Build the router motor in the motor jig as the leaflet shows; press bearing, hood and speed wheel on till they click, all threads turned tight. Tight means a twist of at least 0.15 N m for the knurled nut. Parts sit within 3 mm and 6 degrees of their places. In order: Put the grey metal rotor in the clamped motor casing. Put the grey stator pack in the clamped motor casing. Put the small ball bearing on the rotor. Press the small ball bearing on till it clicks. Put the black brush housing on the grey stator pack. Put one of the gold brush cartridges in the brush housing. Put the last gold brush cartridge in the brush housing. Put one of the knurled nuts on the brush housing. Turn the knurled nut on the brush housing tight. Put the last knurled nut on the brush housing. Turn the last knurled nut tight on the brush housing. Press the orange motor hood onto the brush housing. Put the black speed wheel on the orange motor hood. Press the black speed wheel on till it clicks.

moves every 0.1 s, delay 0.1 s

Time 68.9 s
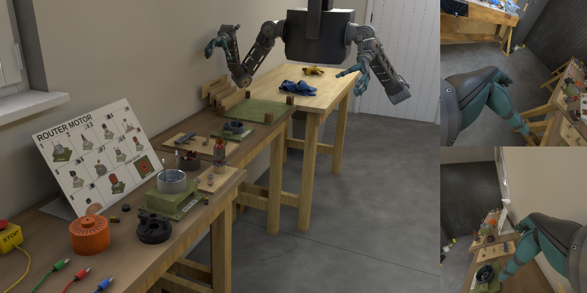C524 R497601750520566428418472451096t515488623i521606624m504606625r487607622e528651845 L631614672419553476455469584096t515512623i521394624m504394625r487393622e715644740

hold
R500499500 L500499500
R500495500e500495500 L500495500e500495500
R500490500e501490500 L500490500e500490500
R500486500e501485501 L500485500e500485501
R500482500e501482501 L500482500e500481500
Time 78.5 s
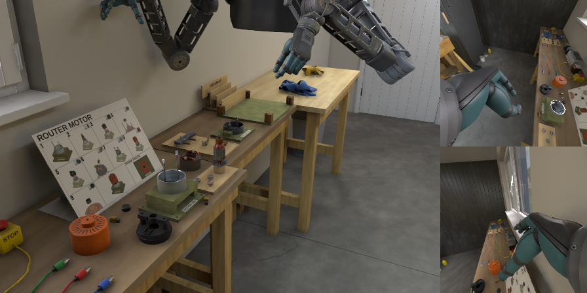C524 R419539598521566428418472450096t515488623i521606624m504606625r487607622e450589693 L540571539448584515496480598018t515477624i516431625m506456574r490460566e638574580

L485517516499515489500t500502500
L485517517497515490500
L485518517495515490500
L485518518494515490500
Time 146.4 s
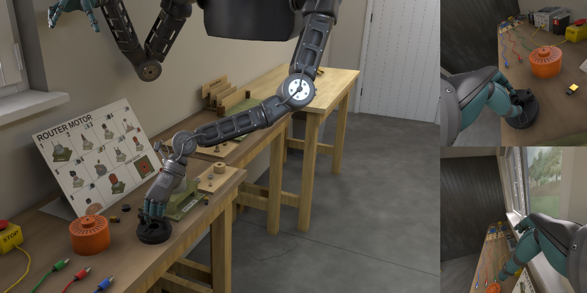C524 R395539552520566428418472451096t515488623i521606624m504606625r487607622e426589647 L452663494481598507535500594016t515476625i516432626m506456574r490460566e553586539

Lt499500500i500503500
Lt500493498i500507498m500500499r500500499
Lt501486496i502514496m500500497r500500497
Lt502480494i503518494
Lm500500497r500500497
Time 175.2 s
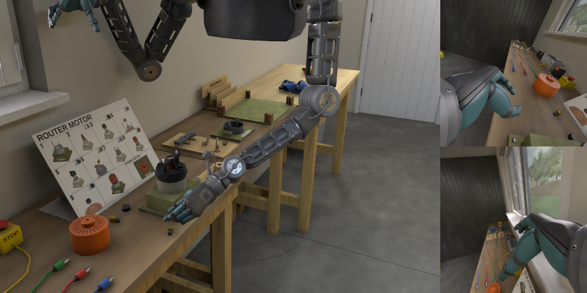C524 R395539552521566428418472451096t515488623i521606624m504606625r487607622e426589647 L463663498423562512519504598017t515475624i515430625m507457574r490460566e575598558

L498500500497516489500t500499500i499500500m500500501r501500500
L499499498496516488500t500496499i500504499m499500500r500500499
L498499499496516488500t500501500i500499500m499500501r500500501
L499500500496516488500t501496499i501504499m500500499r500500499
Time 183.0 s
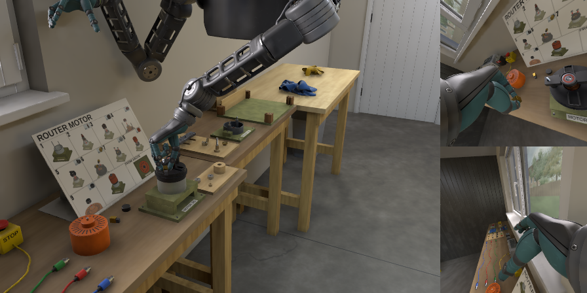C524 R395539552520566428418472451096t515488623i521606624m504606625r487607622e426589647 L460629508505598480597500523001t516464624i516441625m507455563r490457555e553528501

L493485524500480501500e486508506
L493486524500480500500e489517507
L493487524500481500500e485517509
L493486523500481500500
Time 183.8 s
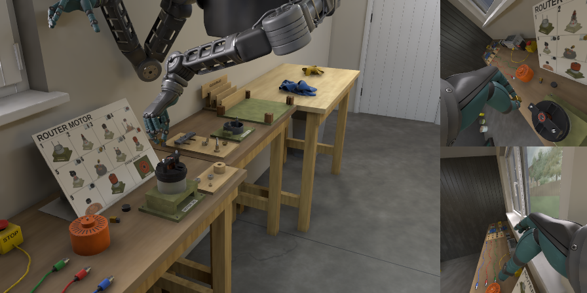C524 R395539552520566428418472451096t515488623i521606624m504606625r487607622e426589647 L454617529514598486569500573001t516464624i516441625m507455563r490457555e540537508

L493488523499481500500e479516519
L494493522499482500500e484529522
L495509517500486500500e491536522
L497526510500491500500e498540522
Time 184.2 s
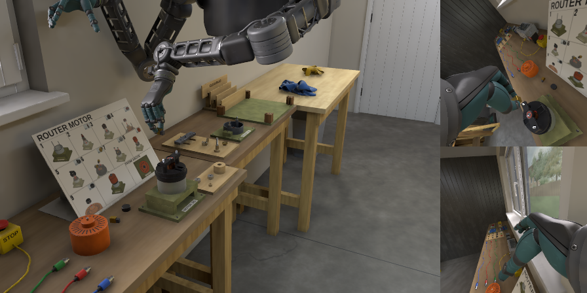C524 R395539552520566428418472451096t515488623i521606624m504606625r487607622e426589647 L451613539518598490547500588001t516464624i516441625m507455563r490457555e531544516

L499535504e505540520
L499536502e509537518
L499535500e510534518
L500532500500500501500e510530518
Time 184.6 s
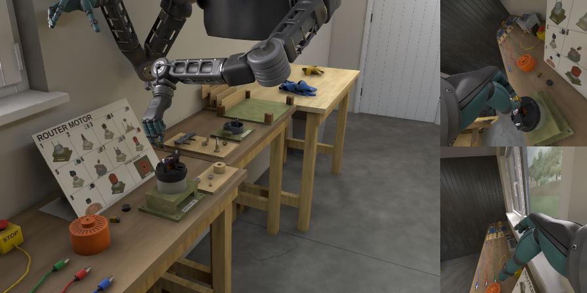C524 R395539552520566428418472451096t515488623i521606624m504606625r487607622e426589647 L451627540519598491542500591001t516464624i516441625m507455563r490457555e532561525

L500524500e508522515
L500516500e505513510
L500508500e502506505
hold
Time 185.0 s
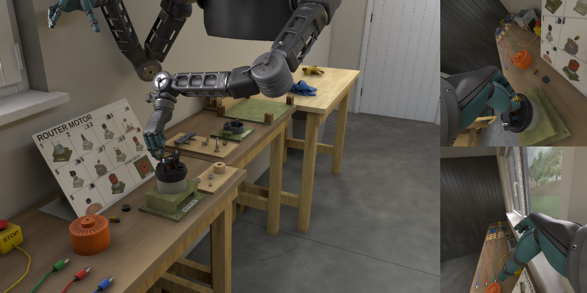C524 R395539552520566428418472451096t515488623i521606624m504606625r487607622e426589647 L451636541518598491542500591001t516464624i516441625m507455563r490457555e535570531

hold
hold
hold
L501500500497500502500
L502501500494499503500e505508504
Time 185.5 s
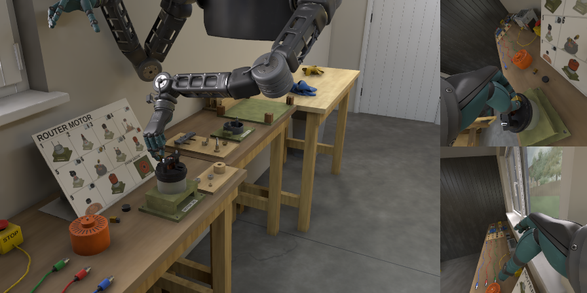C524 R395539552520566428418472451096t515488623i521606624m504606625r487607622e426589647 L451637540518598491542501591001t516464624i516441625m507455563r490457555e535571531

L504503499492498504500e508513508
L504504500492499505500e509514509
L503503499493499505500e508511508
L502503500495499503500
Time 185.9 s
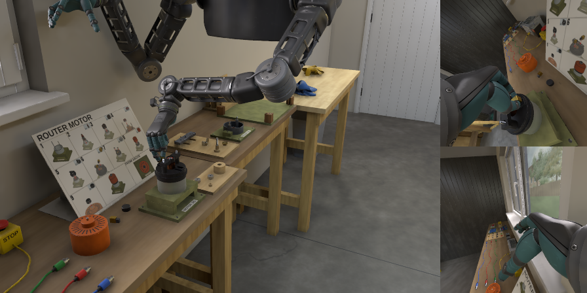C524 R395538552520566428418472451096t515488623i521606624m504606625r487607622e426589647 L452638540512597480540514590001t516464624i516441625m507455563r490457555e538575534

L501503500e504508507
L501504501e505509507
Le505508507
L501501502
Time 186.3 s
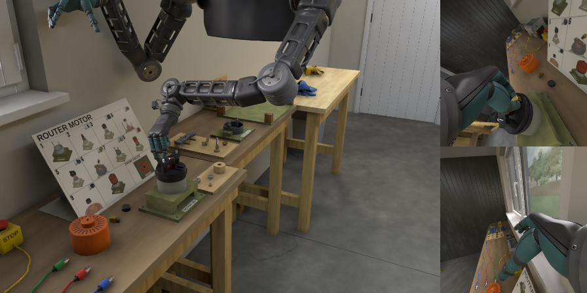C524 R395539552520566428418472451096t515488623i521606624m504606625r487607622e426589647 L453639540510597477539517590001t516464624i516441625m507455563r490457555e540579537

hold
L501501502501500499500
L500501500504500498500
L499501498507500497500
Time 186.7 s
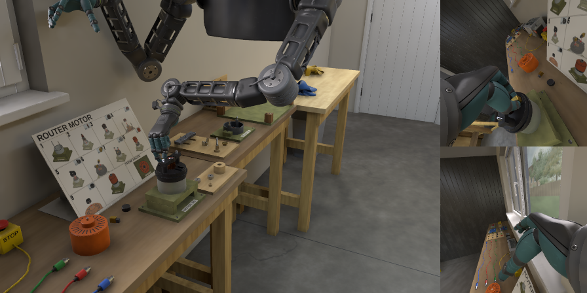C524 R395539552520566428418472451096t515488623i521606624m504606625r487607622e426589647 L453639541511597478539516591001t516464624i516441625m507455563r490457555e541580538

L499501496508500496500
L498501496508500496500
L498501497507500497500
L499501498505500498500e498496496
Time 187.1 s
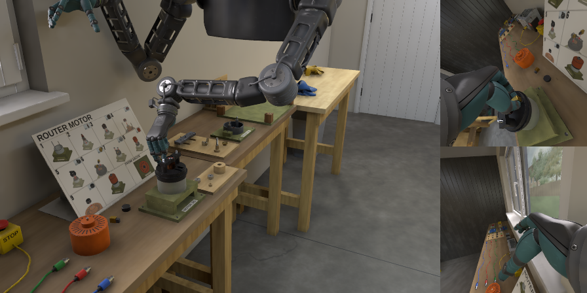C524 R395539552520566428418472451096t515488623i521606624m504606625r487607622e426589647 L453640540516598490540503592001t516464624i516441625m507455563r490457555e541579538

hold
hold
hold
hold
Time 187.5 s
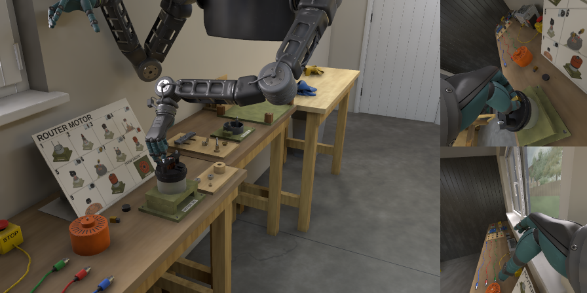C524 R395539552520566428418472451096t515488623i521606624m504606625r487607622e426589647 L452640540517598493540500592001t516464624i516441625m507455563r490457555e540578537

hold
Lt501495499i500505499
Lt500501500i500501500
L500500500t500502500i500498500
Lt500504500i500496500
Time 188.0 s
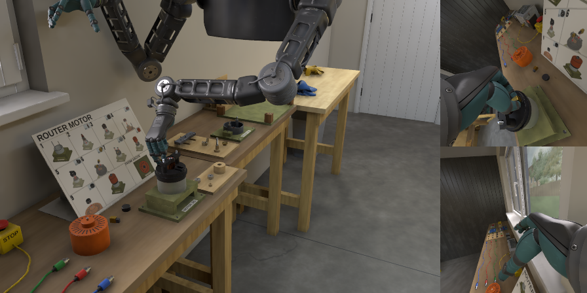C524 R395539552520566428418472451096t515488623i521606624m504606625r487607622e426589647 L452640540517598493540500592003t516466624i516440626m507455563r490457555e540578537

Lt500504500i500496500
Li500497500m500500501r500501501
Lt499502500i499498500m500501505r500502505
Lt499502500m500500506r500502507
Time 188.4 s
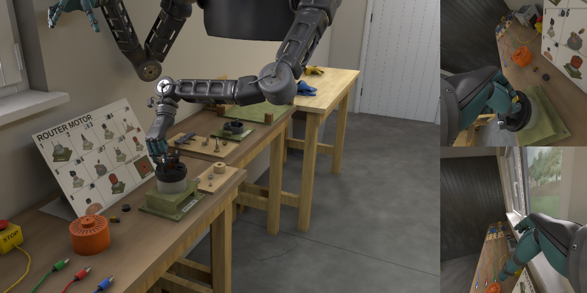C524 R395539552520566428418472451096t515488623i521606624m504606625r487607622e426589647 L453640540518598493540500592009t516470624i516436626m507455563r490457556e540578537

Li499499500m500502505r500502507
Lm500500506r500501505
L500496500m500500505r500500503
L500489500r500500502
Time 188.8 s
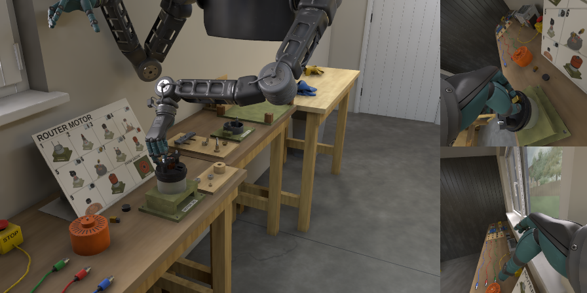C524 R395539552520566428418472451096t515488623i521606624m504606625r487607622e426589647 L453640540518598493540500592011t515471624i515435626m507457571r490460564e540578537

L500486500m499500502
L500488500r500500501
L500492500
hold
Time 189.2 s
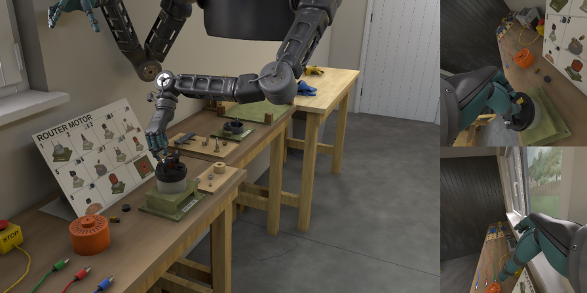C524 R395539552520566428418472451096t515488623i521606624m504606625r487607622e426589647 L453635540517598493540500592011t515471624i515435626m506457574r490460566e540578536

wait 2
L500500500
hold
R500499500
R501496498499499501500
R503492496498497502500e493496502
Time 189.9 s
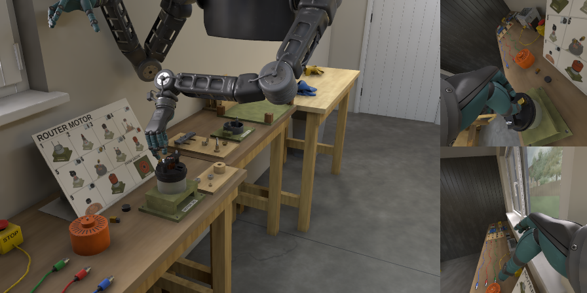C524 R395538552520566428418471451096t515488623i521606624m504606625r487607622e426589647 L453635540517598493540500592011t515471624i515435626m506457574r490460566e540578535

R505488495497496504500e489493505
R507483493496495505500e486490506
R510480491495493505500e484488505
R511477491494492506500e482485506
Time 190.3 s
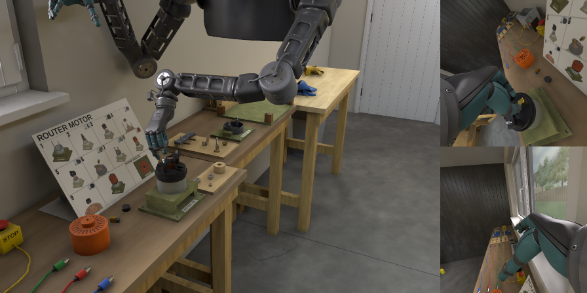C524 R398532549521564426423464447096t515488623i521606624m504606625r487607622e422586648 L453634540517598493540500592011t515471624i515435626m506457574r490460566e540578535

R513471491494491507500e477481507
R495497502500500501500 L491498503
R496497501
L494499502
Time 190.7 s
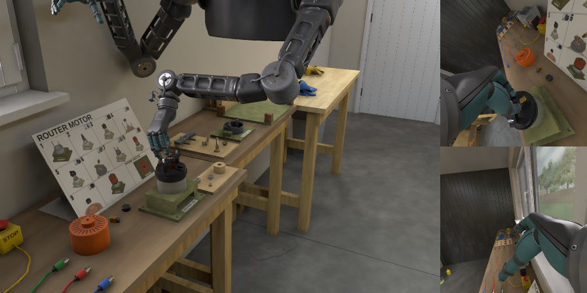C524 R401530547524561425425462445096t515488623i521606624m504606625r487607622e419584649 L454635539518598493540500592011t515471624i515435626m506457574r490460566e540578535

hold
hold
R497498501
hold
hold
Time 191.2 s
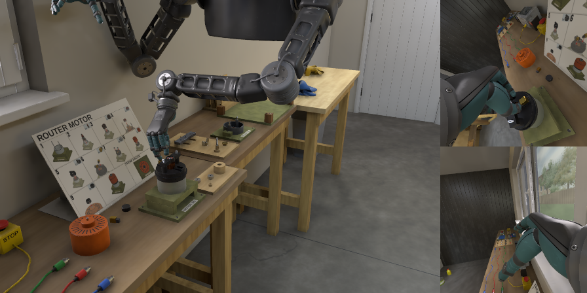C524 R401530547524561425426462445096t515488623i521606624m504606625r487607622e420584649 L454635539518598493540500592011t515471624i515435626m506457574r490460566e540578535

R497498501
Re503504494
Re506506489
Re507506487
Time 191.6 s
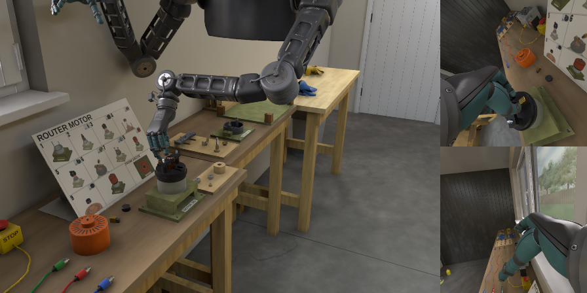C524 R400530547523562425426461445096t515488623i521606624m504606625r487607622e420585648 L453635539518598493540500592011t515471624i515435626m506457574r490460566e540578535

hold
hold
L500500500
hold
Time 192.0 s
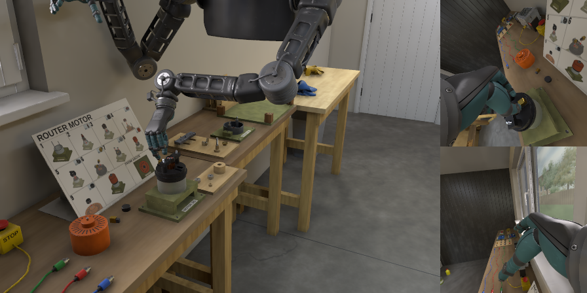C524 R400530547523562425426461445096t515488623i521606624m504606625r487607622e422587645 L453635540517598493540500592011t515471624i515435626m506457574r490460566e540577535

hold
Re504503493
Re508507486
hold
